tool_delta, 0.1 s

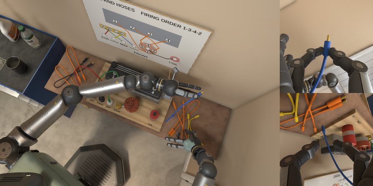R 243 1163 116, -26 74 62, -92 1 -40, 26, tips 0 -23 145, 23 103 129, 0 21 146, -23 102 129. L 243 846 249, 92 -17 -36, -32 -85 -42, 5, tips 0 12 144, 23 -78 145, 0 -11 147, -23 -78 145. Base. Camera 1309, 0 96 29, 100 0 0

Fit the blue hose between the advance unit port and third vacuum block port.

R512495535502494499499t500500500i500500500m500501500r500501499 L500500500500500500495t500465477i500499500m500554440r500500500 B500500500
